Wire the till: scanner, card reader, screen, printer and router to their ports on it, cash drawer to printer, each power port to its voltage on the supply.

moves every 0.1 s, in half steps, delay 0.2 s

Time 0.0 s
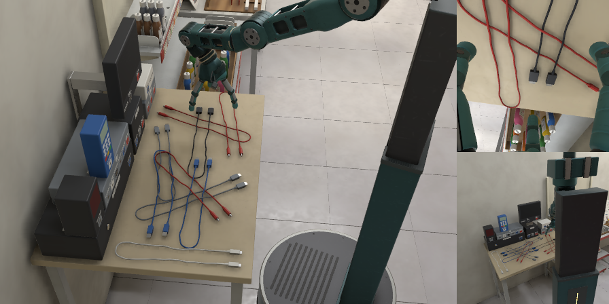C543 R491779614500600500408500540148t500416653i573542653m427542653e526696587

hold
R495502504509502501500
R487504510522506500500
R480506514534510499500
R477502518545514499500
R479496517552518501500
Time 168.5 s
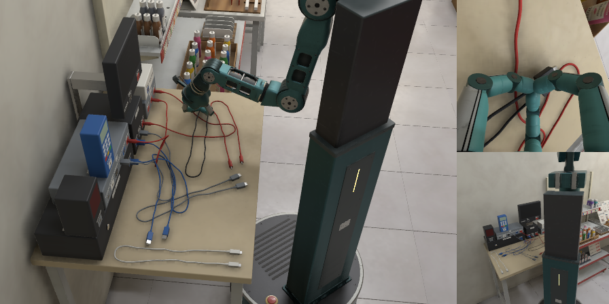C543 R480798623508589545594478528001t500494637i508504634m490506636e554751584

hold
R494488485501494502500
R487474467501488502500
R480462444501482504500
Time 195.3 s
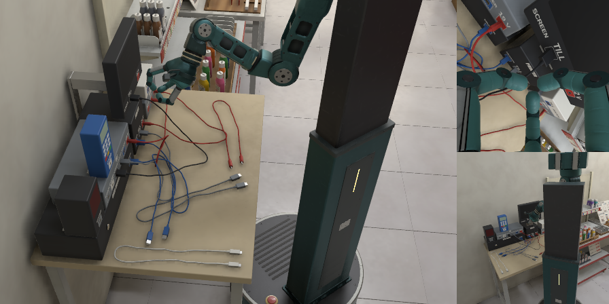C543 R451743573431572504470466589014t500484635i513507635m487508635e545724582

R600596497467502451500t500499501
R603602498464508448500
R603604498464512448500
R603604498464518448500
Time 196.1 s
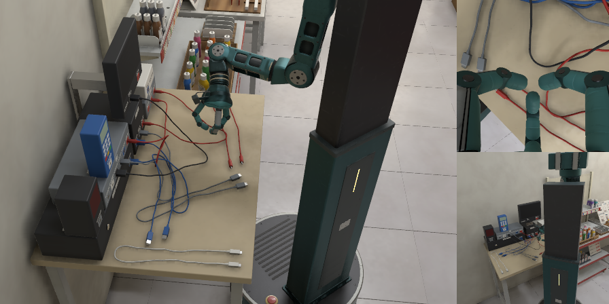C543 R493781570485593466480531593017t500483636i515508636m486508636e559727583

R533532497493512481500
R513512499
hold
hold
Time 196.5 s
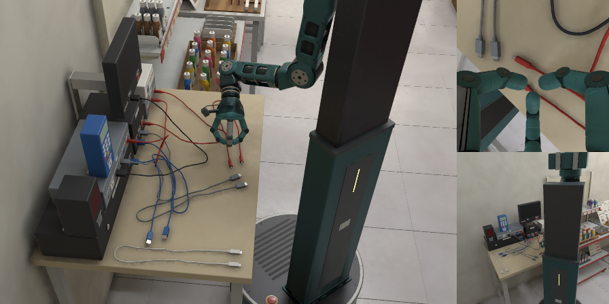C543 R506793569500589454500546589017t500483636i515508636m486508636e561727582

R499510487500488500500
R500520474500474500500
R499524470500468500500
R498524475500468500500
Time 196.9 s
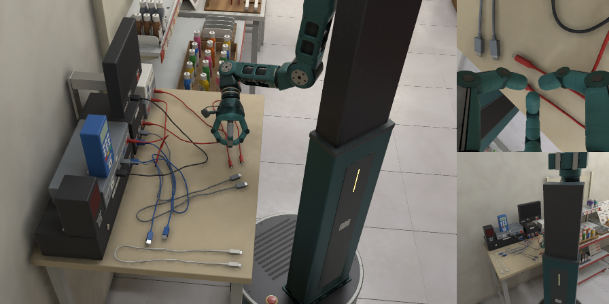C543 R506793568501589455498545589017t500483636i515508636m486508636e560727583

R498526484500468500500
R499528492500470500500
R499528496498482501500
R501526497
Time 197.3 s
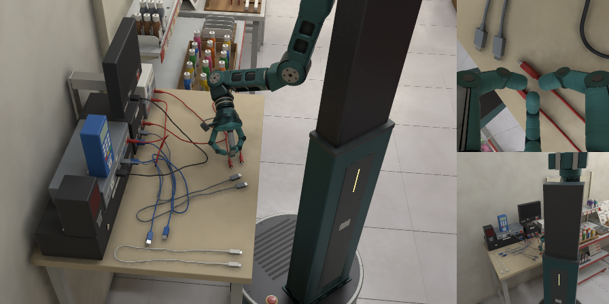C543 R506799563512589457478545587017t500483636i515508636m486508636e552726585

R502522499
R503516501
Rt500502501i498499501m502499501
R501514502502500499500t500504501i497498501m503498501
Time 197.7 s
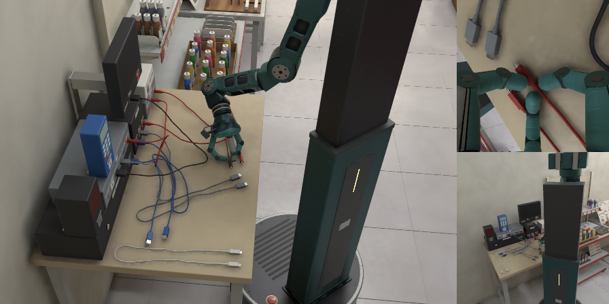C543 R506803562515589456471546584016t500483636i514508636m486508636e545724586

hold
Ri496498500m504498500
Ri496498500m504498500
Ri496498500m504498500
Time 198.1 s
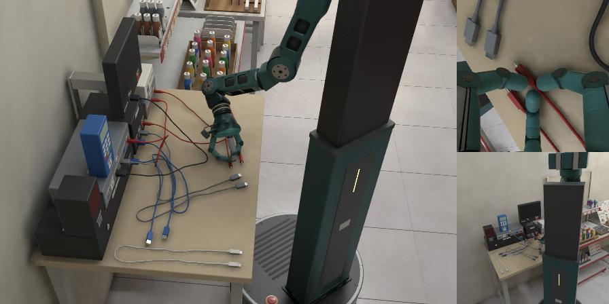C543 R506803563515589457470546584012t500485635i512507636m489507636e545724586

Rt500501503i496498500m504498500
Ri501500500m499500500
hold
Rt500498504
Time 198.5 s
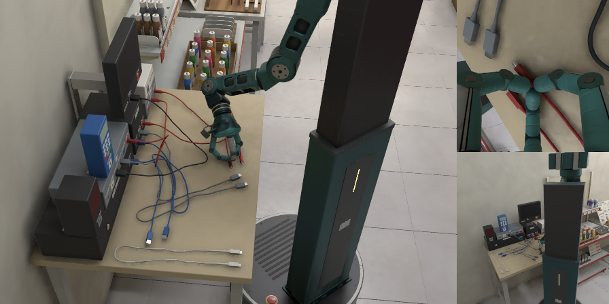C543 R506804563515589457470546584005t500487633i509505637m491505637e545724587

Rt500497502i495497497m505497497
hold
R503510497
R503508497t500499502i494497497m505497497
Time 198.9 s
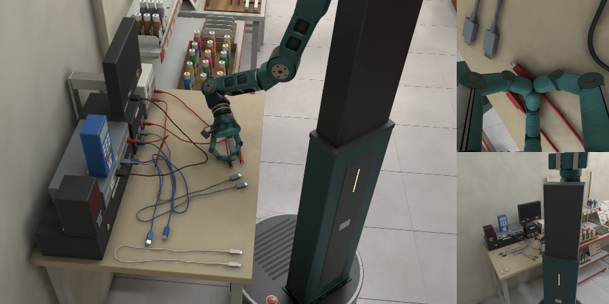C543 R506804563515589457470545584004t500489633i509505636m492505635e545724587

R503504497
R503500497t500500501i493496496m507496496
R503496497t500501501i492495495m508495495
R504488499t500502500i491495494m509495494
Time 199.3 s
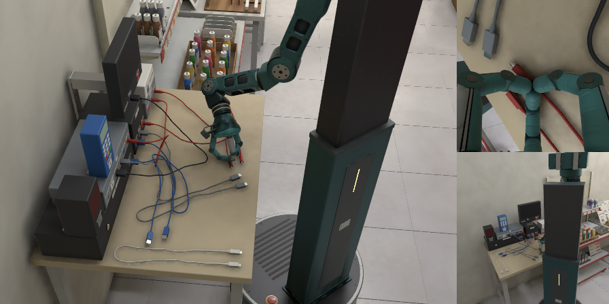C543 R506804563515589458470545584004t500489633i508505636m492505636e545724586

R502478499t500503499i490494493m510494493
R500472500t500503499i489494492m511494492
R498470501t500503499i488493491m512493491
R500480500i487493490m513493490
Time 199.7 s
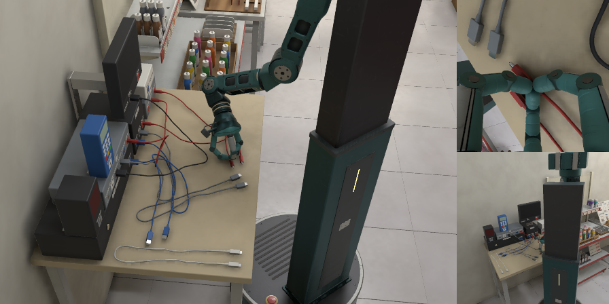C543 R506801563515589457471545584002t500490633i508505637m492505637e547725586

Rt500503498i486492489m514492489
Rt500504498
Rt500504497i485491488m515491488
R499498503500502500500t500505497i484491487m516491487
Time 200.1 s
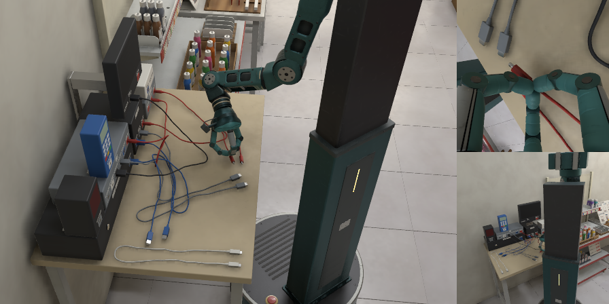C543 R506797563515589457471545584001t500492633i508505637m492505637e549725585

R494490513503514501500i483490486m517490486
R487484522506526500500t500506496
R490488519504520500500i482489484m518489484
Rt500507494i481489483m519489483
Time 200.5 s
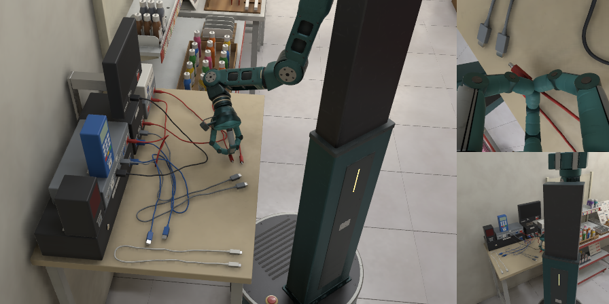C543 R505796564512590457476544586000t500493633i508505638m492504638e551725585

R500500500i480489482
Rt500508494i480488482m520488482
R496496506500504500500i479488481m521488481
R490484519503518501500t500509493i479488480
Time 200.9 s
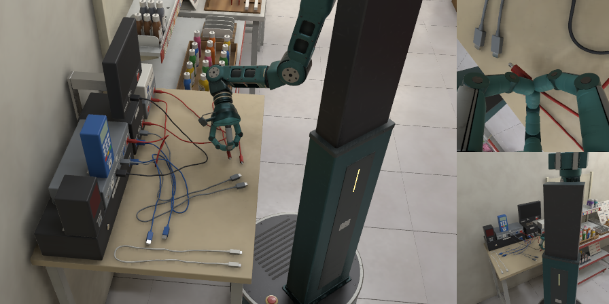C543 R505795566509590458481543588000t500493633i508504638m492504638e553726585

R483472533505532502500i478487479m522487479
R476462546508544503500t500510492
R464454560510554503500t500510491i477487477m523487477
R455448570510564503500t500511491i476486477m524486477
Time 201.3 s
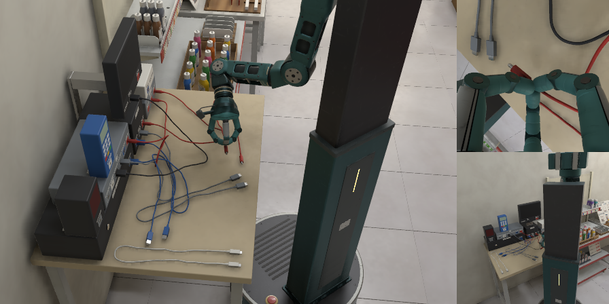C543 R502791571502591459495541591000t500493634i508504638m492504638e556726584

R444446576510572503500t500511490i476486476m524486476
R435446584508576503500t500512490i475486475m525486475
R424452589507578506500t500513489i474485474m526485474
R411460594505580507500i474485473m526485473
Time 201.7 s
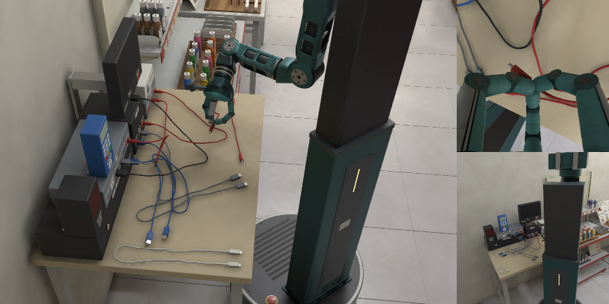C543 R491780586484594469537535586000t500494634i508504638m493504638e562727582

R402468593503578507500t500514488i473485472m527485472
R398476590502572510500t500514487i473484471m527484471
R405486579502560510500
R418492563504548509500
